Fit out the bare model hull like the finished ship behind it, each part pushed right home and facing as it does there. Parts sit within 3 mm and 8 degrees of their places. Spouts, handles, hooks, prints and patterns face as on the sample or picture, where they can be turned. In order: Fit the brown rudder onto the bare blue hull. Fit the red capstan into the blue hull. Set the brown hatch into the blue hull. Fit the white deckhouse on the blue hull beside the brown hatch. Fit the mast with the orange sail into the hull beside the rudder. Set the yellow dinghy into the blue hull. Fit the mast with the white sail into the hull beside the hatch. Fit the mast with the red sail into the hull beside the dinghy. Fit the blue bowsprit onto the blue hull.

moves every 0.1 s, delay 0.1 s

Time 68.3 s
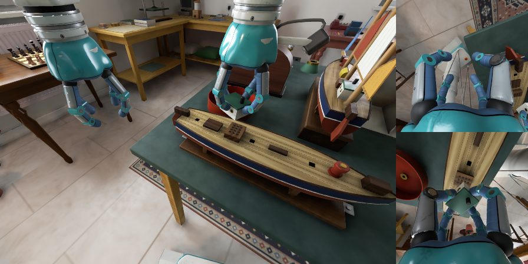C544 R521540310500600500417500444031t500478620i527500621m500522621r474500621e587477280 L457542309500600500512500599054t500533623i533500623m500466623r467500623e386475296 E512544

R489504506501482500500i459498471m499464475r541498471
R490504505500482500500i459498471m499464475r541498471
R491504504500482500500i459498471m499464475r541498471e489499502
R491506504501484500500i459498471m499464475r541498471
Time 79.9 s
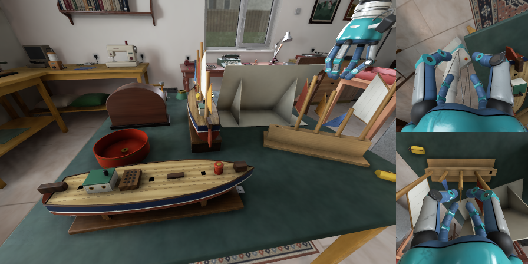C532 R605521358498600494458504591025t500481623i520500623m500519623r481500623e630453294 L415547259500600500446500584054t500533623i533500623m500466623r467500623e369480204 E472532

hold
R500499499
hold
R500500499
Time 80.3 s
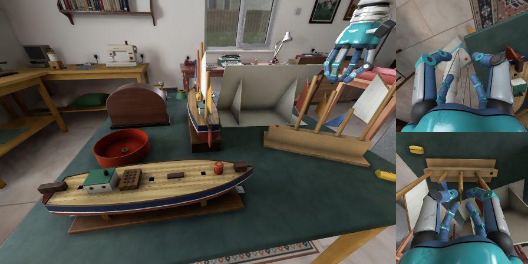C532 R605524358498600494457504590025t500481623i520500623m500519623r481500623e631453295 L415547259500600500446500584054t500533623i533500623m500466623r467500623e369480204 E472532

R500506498500501500500
R501514496
R501519495500501499500
R500521496
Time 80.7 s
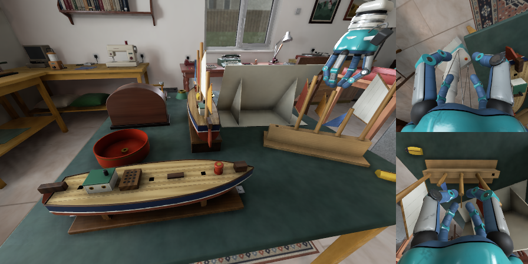C532 R605528357498600494459504591025t500481623i520500623m500519623r481500623e631454295 L415547259500600500446500584054t500533623i533500623m500466623r467500623e369480204 E472532

R499518498
R500514498e498501503
R501507499
hold
